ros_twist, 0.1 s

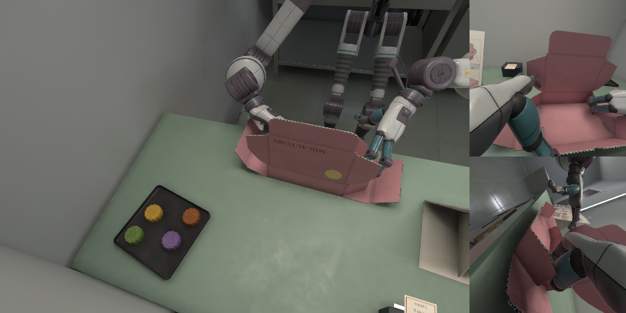R 788 -249 915, 59 9 -80, 9 98 18, 0, tips 22 54 150, 28 71 154, 5 70 154. L 728 -32 975, 13 -60 -79, -99 -10 -9, 119, tips 21 44 130, 30 -160 131, 4 -172 119. Base. Camera 1261 -119 1654, -49 -29 -82, -32 94 -14

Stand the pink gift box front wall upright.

right_twist: {linear: {x: 0.000, y: 0.000, z: 0.000}, angular: {x: 0.00, y: 0.00, z: 0.00}}
right_gripper: {position: 0.000}
right_thumb: {thumb_x: 0.000, thumb_y: 0.000, thumb_z: 0.000}
right_index: {index_x: 0.000, index_y: 0.000, index_z: 0.000}
right_middle: {middle_x: 0.000, middle_y: 0.000, middle_z: 0.000}
left_twist: {linear: {x: -0.009, y: 0.080, z: -0.056}, angular: {x: -0.60, y: -0.21, z: 1.00}}
left_gripper: {position: 0.119}
left_thumb: {thumb_x: 0.000, thumb_y: 0.000, thumb_z: 0.000}
left_index: {index_x: 0.000, index_y: 0.000, index_z: 0.000}
left_middle: {middle_x: 0.004, middle_y: 0.023, middle_z: 0.022}
cmd_vel: {linear: {x: 0.000, y: 0.000}, angular: {z: 0.00}}
